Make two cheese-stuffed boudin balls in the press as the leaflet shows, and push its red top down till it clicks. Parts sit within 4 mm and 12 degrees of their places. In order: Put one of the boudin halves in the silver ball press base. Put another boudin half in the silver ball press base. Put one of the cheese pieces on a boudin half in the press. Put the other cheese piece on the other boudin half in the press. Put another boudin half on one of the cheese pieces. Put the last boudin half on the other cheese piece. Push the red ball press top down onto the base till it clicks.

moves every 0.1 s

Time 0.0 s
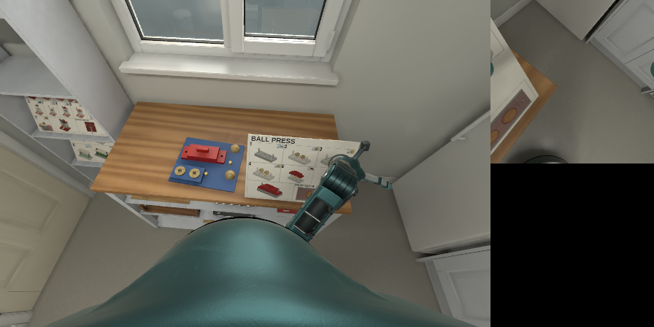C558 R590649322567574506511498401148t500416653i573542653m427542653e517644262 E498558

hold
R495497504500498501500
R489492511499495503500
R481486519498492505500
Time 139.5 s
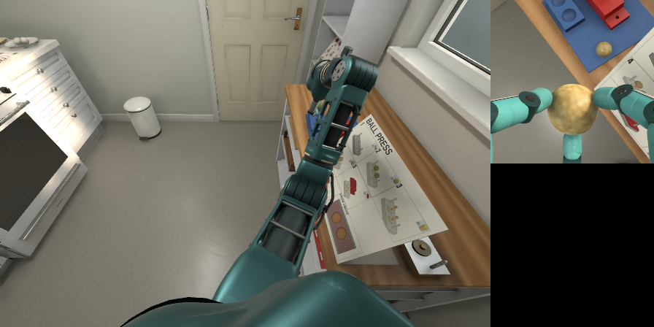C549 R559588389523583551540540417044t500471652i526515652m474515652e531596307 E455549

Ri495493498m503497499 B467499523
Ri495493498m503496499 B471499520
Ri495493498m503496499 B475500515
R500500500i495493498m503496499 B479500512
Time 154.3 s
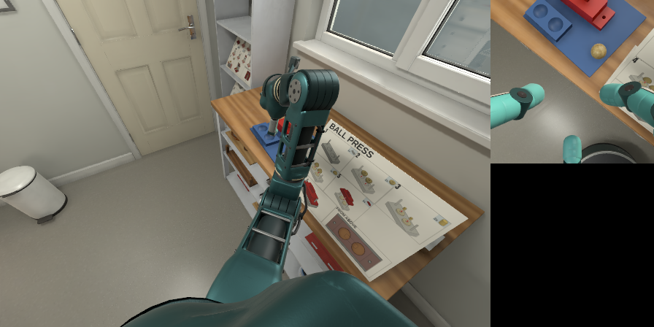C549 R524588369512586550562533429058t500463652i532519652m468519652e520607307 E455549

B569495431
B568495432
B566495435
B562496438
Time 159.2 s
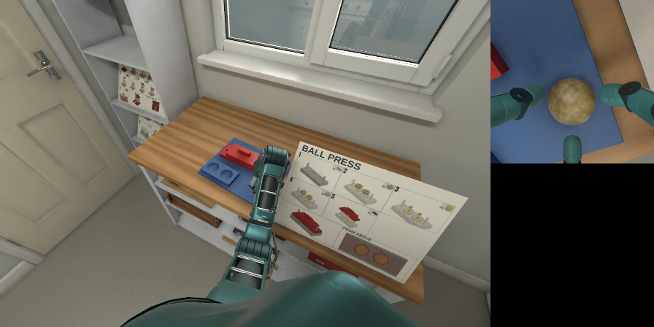C549 R519664363499600500506500400058t500463652i532519652m468519652e505634287 E455549

R500510500
hold
R500501500
Rt500503500i498499500m502499500
Rt500508500i493496500m507496500
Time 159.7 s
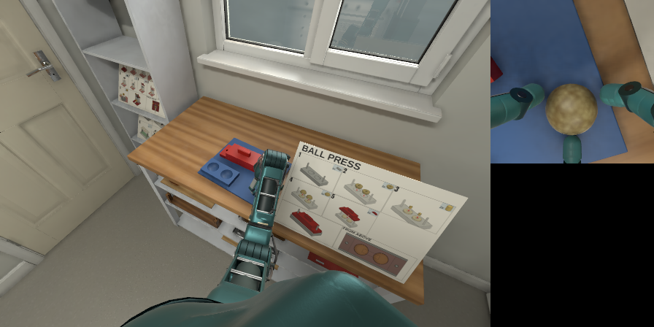C549 R519667363499600500506500400058t500463652i532519652m467519652e504634286 E455549

Rt500501500i499499500m502499500
Rt500504499i494496498m507496498
Rt500505498i493496498m509495497
Rm509495498
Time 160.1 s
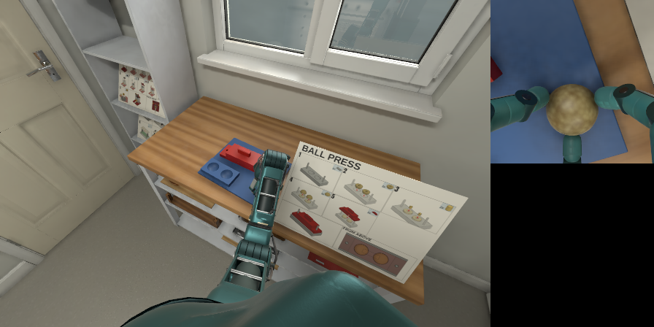C549 R519667363499600500506500400046t500468652i527515651m473516651e504634286 E455549

hold
hold
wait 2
R500491500
R500480501
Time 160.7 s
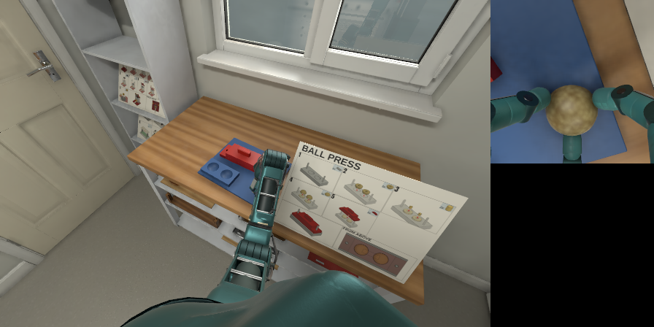C549 R519667362499600500506500400044t500469651i526515651m474515652e504634286 E455549

R501469504502499499500
R501463509504498498500
R503458517507497496500
R505456523509496495500
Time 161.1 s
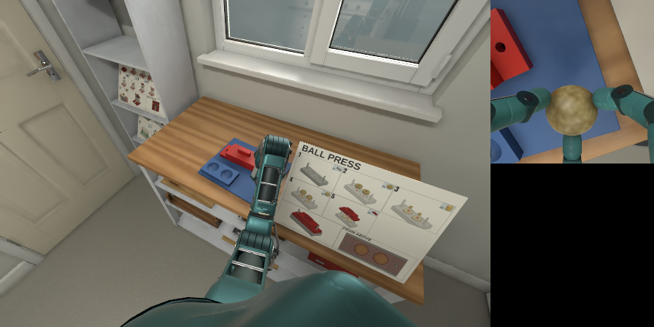C549 R520652366502600505508505400044t500469651i526515651m474515652e506630292 E455549

R508455527510496494500
R510456528510496494500
R513456526511495494500
R516456522511495494500i496497499
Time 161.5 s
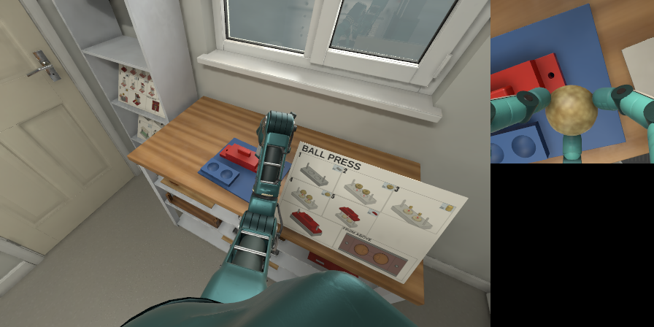C549 R525630379511597522517520404044t500469651i526515651m474515652e508621300 E455549

R521456516511496494500i496497499
R526456510511497495500i496497499
R530458501509497495500i496497498
R533459494508497495500i496497498
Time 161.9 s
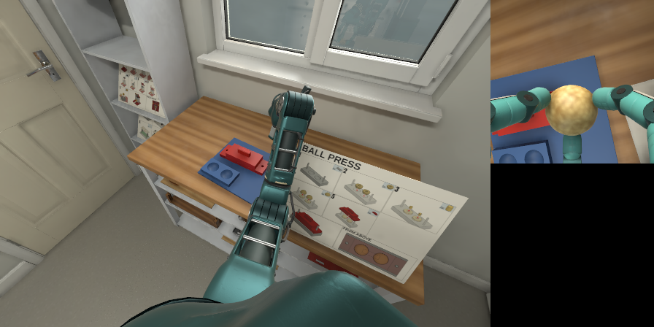C549 R534613384516592536524532408044t500469651i526515652m474515652e515613304 E455549

R534462488508498495500i496497498
R535465484507498494500i496497499
R536468481506498494500i496497499
R535471481506499494500i496497499
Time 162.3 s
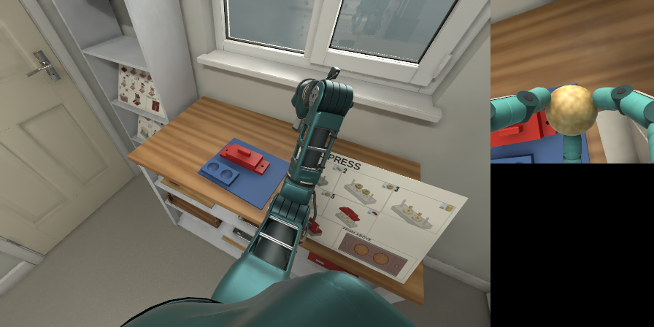C549 R551595378523585548531540414044t500469651i526515651m474515652e526608303 E455549

R527478484505499495500i496497499
R518485488503499497500t500503500i496497499
R509493494501500498500i496496498
Ri496496498
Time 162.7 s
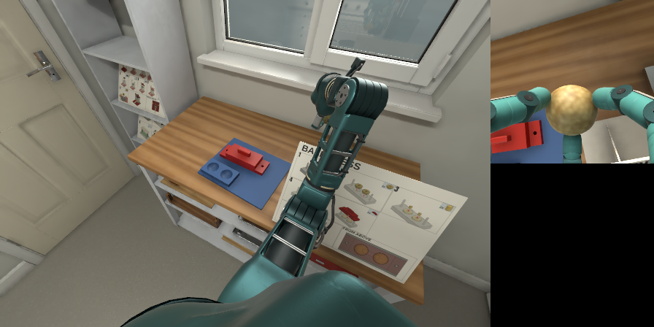C549 R560588373527581553534543416044t500469652i526515652m474515652e532606300 E455549

Ri496496498
Ri496497499
R500500500i496497499
Ri496496499 B497500503
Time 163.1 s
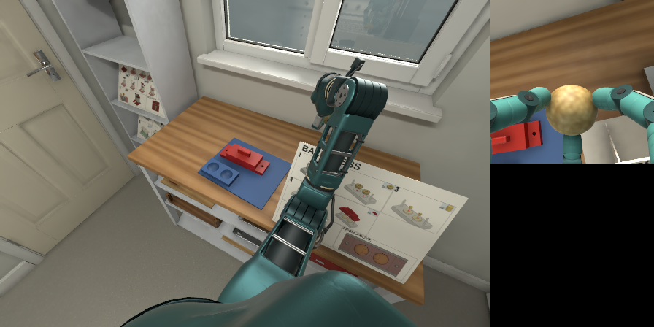C549 R560588373528581552534543416044t500469652i526515652m474515652e532606300 E455549

Ri496496499 B493500507
Ri496496498 B487500513
Ri496496498 B482500518
Ri496496498 B477500522
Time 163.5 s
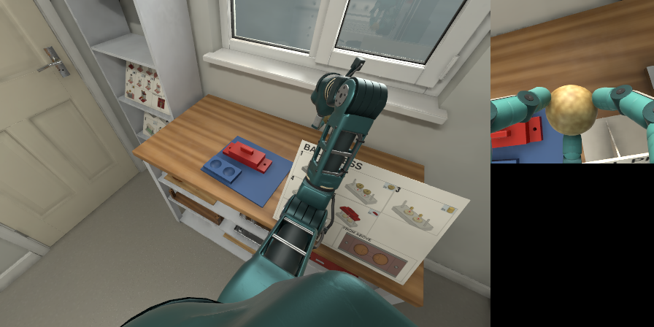C549 R560588373528581552534543416044t500469652i525515652m474515652e533606299 E455549

R500499499i496496499 B472499527
Ri496496499 B466499532
Ri496496499 B462499536
Ri496496498m504497498 B458499541
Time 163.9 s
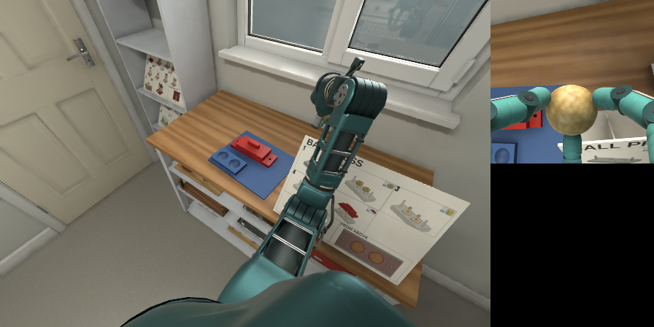C549 R560588373528581552534543416044t500469652i526515652m474515652e533606299 E455549

Ri496496498m504497499 B454498547
Ri496496498m504497499 B450498551
R499500500i496496498m504497499 B446497554
Ri497496498m504496498 B442497558
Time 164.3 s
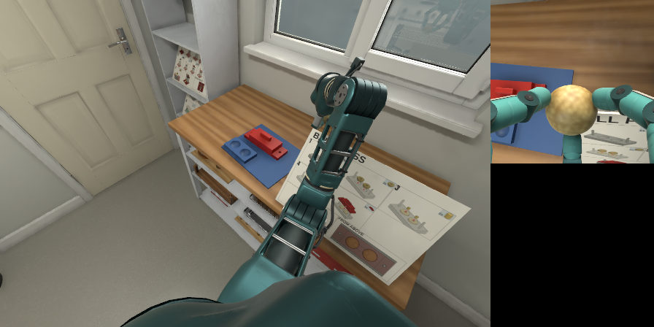C549 R560588373528581552534543416044t500469652i525515652m474515652e533606299 E455549

Ri497496498m504496498 B439497560
Ri497496499m504496499 B436496563
Ri496496499m504497499 B434496567
Ri496496499m504497499 B432496567
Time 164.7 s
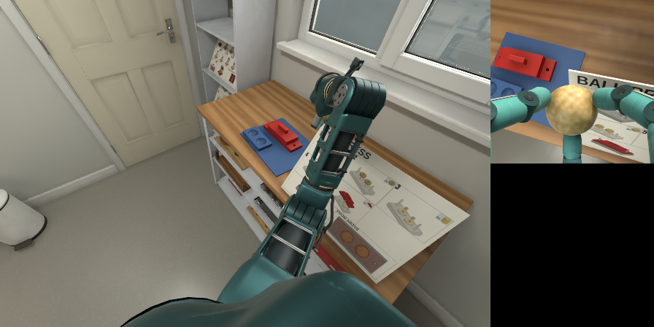C549 R560588373528581552534543416044t500469652i526515652m474515652e532606301 E455549

Ri496496498m504496498 B431496569
Ri496496498m504496498 B429495572
Ri496496498m504496498 B427495573
Ri497496499m504496499 B427495572
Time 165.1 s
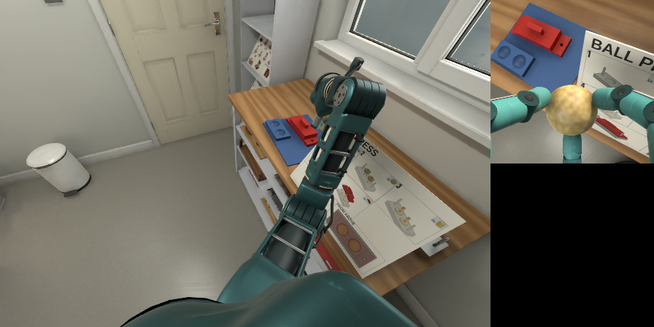C549 R560588373528581552534543416043t500469652i525515651m474515652e532606301 E455549

Ri497496499m504496499 B426495573
Ri497496499m504496499 B427495573
Ri496496498m504496498 B428495571
R500500501i496496498m504496498 B429495571
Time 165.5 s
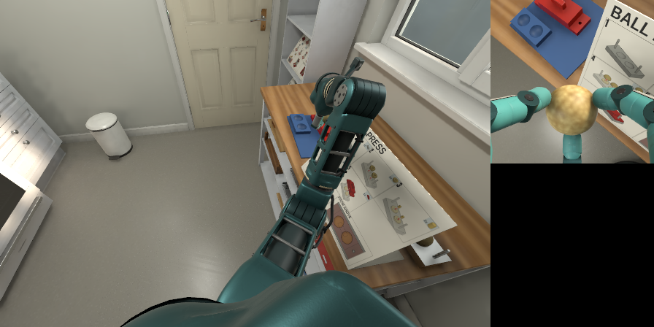C549 R560588373528581552534543416044t500469652i526515652m474515652e532606301 E455549

Ri496496498m504496498 B430495569
Ri497496499m504496499 B432495567
Rt500504499i497496499m503496499 B433495566
Ri497496499m503496499 B436495563
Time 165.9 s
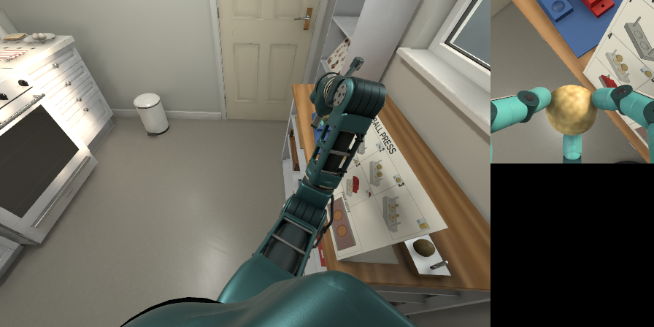C549 R560588373528581552534543416044t500469652i526515652m474515652e532606301 E455549

Ri497496498m504496498 B439496559
Ri496496498m504496498 B442496555
Ri496496498m504496498 B445496554
Ri497496499m504496499 B448497550
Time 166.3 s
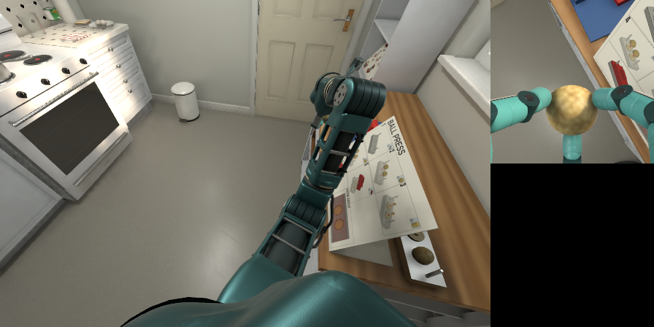C549 R560588373528581552534543416043t500469652i526515651m474515652e532606299 E455549

R500500500i497496499m504496499 B452497544
R501500500i497496499m504496499 B457498540
Ri496495499m504496498 B462498535
Ri496495499m504496498 B467498530
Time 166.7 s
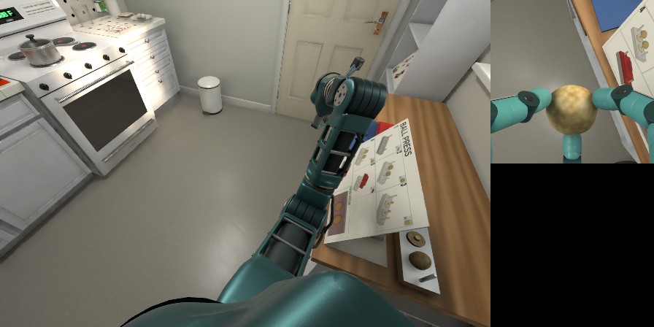C549 R560588373528581552534543416043t500470652i526515652m474515652e532606301 E455549

Ri496495499m504496498 B471498526
Ri497495498m504496498 B475499519
R500500500i497495498m504496498 B481499513
R501500500i497495498m503496499 B486499509
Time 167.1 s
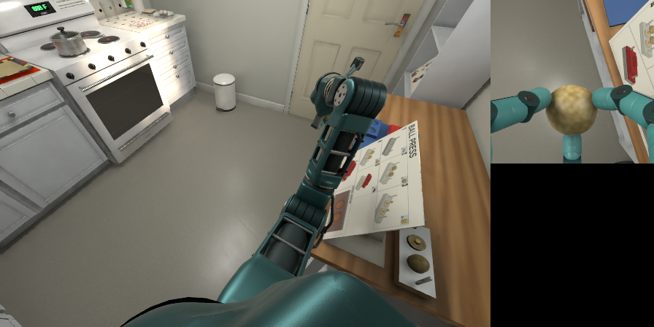C549 R560588373528581552534543416043t500470652i526515652m474515652e532606301 E455549

R500501501i497495499m503497499 B491499507
Ri497495499m503497499
Ri497496499m504496499 B500499496
Ri497495498m504496498 B501499488
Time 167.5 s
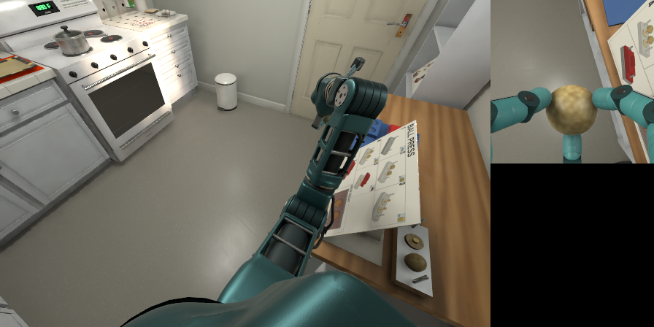C549 R560588373528581552534543416044t500470652i526515652m474515652e532606300 E455549

Ri497495498m504496498 B500499478
R501499499i497495498m504496498 B500499468
R502499499i497495499m503497499 B500499457
Ri497495499m503497499 B500499448
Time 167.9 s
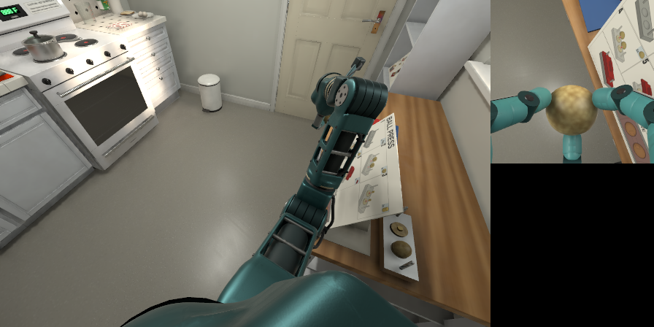C549 R560588373528581552534543416043t500470652i526515651m474515652e534606300 E455549

R501500500i497495499m503497499 B500499440
R501500499i497495498m504496498 B500499434
Ri497495498m504496498 B499499429
Ri497495498m504496498 B499499425
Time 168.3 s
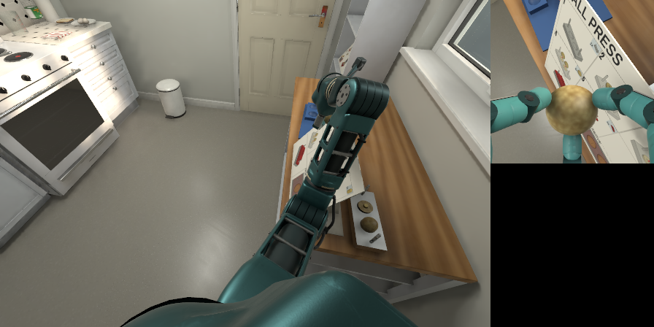C549 R561588373528581552534543416043t500470652i526515651m474515652e533606300 E455549

Ri497495499m503497499 B499499422
Ri497495499m503497499 B499499422
Ri497495499m503497499 B499499422
Ri497495499m504496499 B499499424
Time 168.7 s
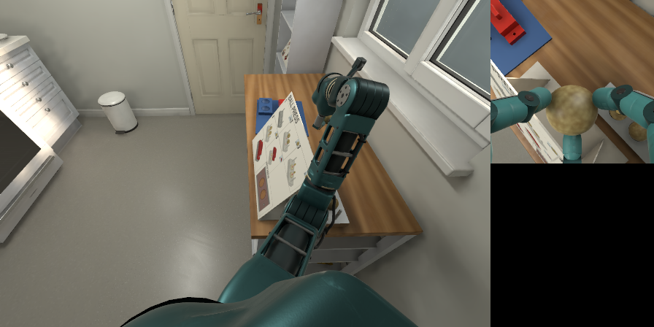C549 R561588373528581552534543416044t500470652i526515652m474515652e532606300 E455549

Ri497495499m504496499 B499499428
Ri497495499m504496499 B499499433
Ri496495498m503497498 B499499438
Ri496495498m503497498 B498499446
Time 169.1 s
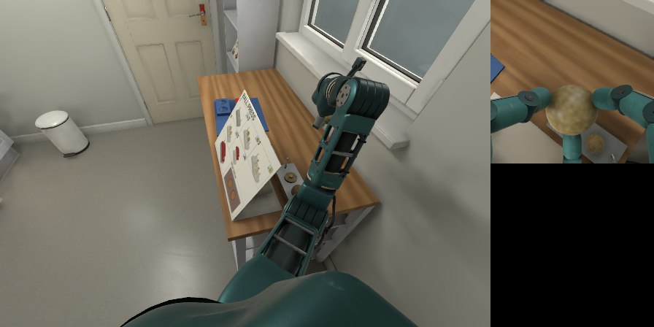C549 R561588373528581552534543416043t500470652i526515652m474515652e532606300 E455549

Ri496495498m503497499 B498499455
R499499500i497495498m504496499 B499499463
Ri497495498m504496499 B499499473
R498500501i497496498m504496498 B499499485
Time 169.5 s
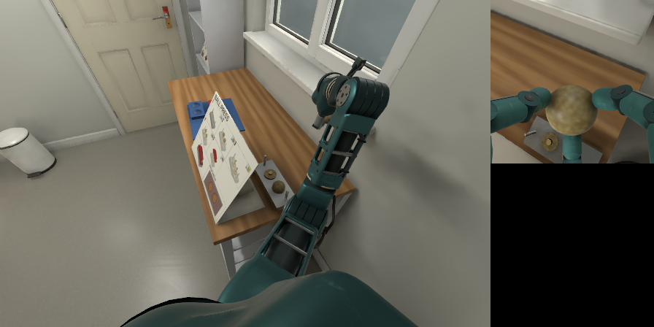C549 R561588373528581552534543416043t500470652i526515652m474515652e532606300 E455549

R497500500i497495499m504496499
R498500500i497495499m504496499
Ri497495499m503497499
Ri497495498m503496498
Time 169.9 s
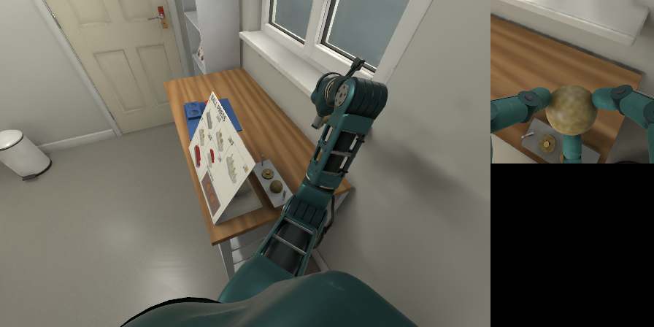C549 R560588373528581552534543416043t500470652i526515652m474515652e532606300 E455549

Ri497495498m504496498
Ri497495498m504496498
Ri497495499m503497499
Ri497495499m503497499
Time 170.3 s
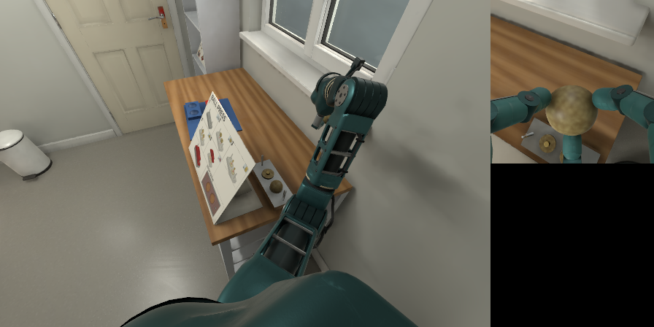C549 R560588373528581552534543416043t500470652i526515651m474515652e532606300 E455549

Ri497495499m503497499
Ri497495499m503496499
R498502500499499500500i497495499m504496499 B500500500
R493509500497497500500i497495498m504496498
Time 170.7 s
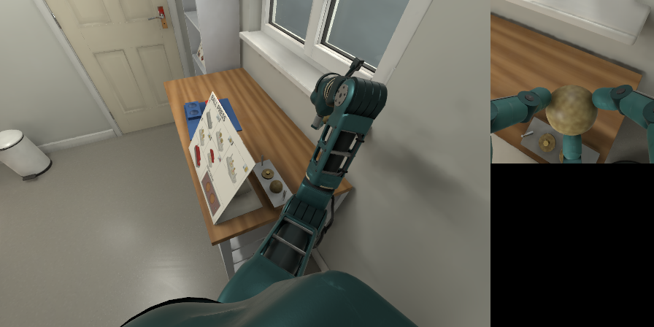C549 R559589373527581552535542416043t500470652i526515652m474515652e532606301 E455549

R486518501495495500500i497495498m504496498
R478529503491491501500i497495498m503497498
R473537504489489501500i497495499m503497499
R472540504488488502500i497495499m503497499
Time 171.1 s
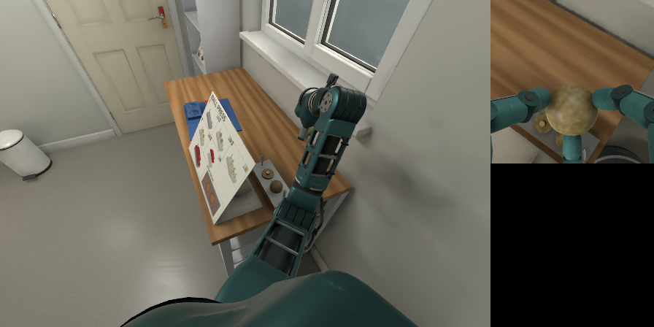C549 R549603374520588543546531417044t500470652i526515652m474515651e528610301 E455549

R472541504487488502500i497495499m503497499
R472542505487488502500i497495499m504496499
R473542505487488502500i497495498m504496499
R474542505487489503500i497495498m504496499
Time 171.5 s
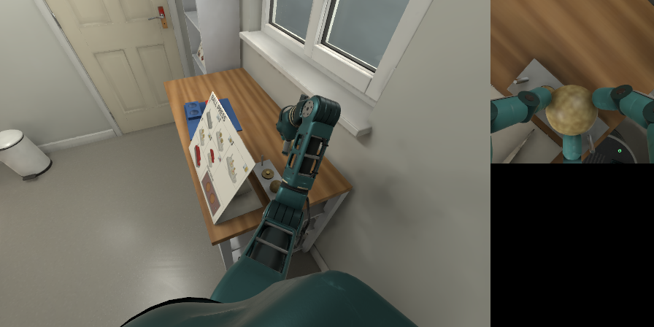C549 R539619376511595530558518421043t500470652i526515652m474515652e522613301 E455549

R474543506487489503500i497495498m503497499
R476543506487489503500i497495499m503496499
R477543506487490503500i497495499m503496499
R481544505488491503500i497495499m503496499
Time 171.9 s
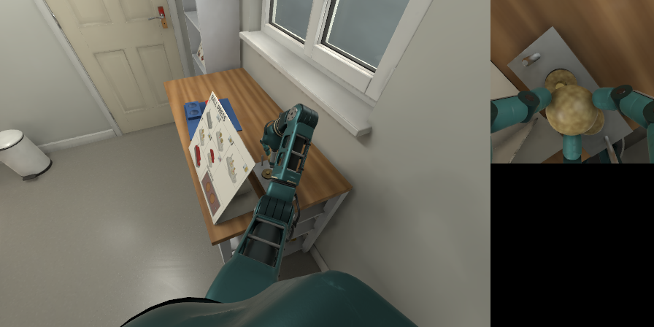C549 R526641378503600508571504430044t500470652i526515652m474515652e517612304 E455549

R486542504491492503500i497495498m504496498
R492533502494495502500i497495498m504496498
R497522500497498501500i497495498m504496498
R500511500i497495499m503497499
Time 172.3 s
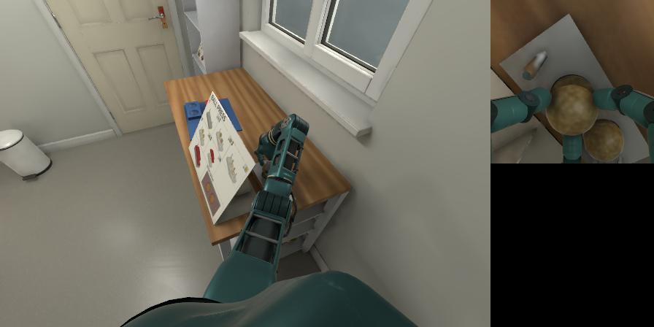C549 R523654378500600499576500435043t500470652i526515651m474515652e515610306 E455549

Ri497495499m503497499
Ri497495499m503497499
Ri497495498m503497498
R500501499i497495498m503497498
R500506499i497495498m503497498
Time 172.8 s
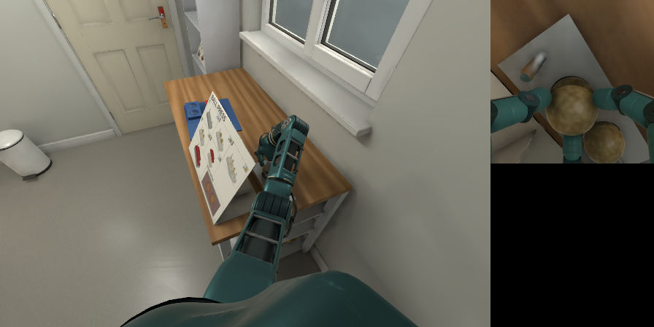C549 R523655378500600500576500435043t500470652i526515651m474515651e515611306 E455549

R499510499i497495499m503497499
R499511499i497495498m503497499
R500508500i497495498m503497499
R500504500i497495498m503496499
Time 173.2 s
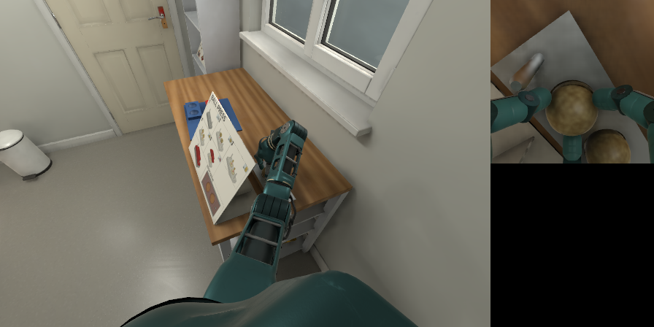C549 R523659378500600500576500435044t500470652i525515651m474515651e515612305 E455549

Ri497495499m503496499
Ri497495499m503496499
Ri497495499m503496499
Ri497495499m503497499
Rt500503499i498497499m502498499
Rt500501500i499499500m501499500
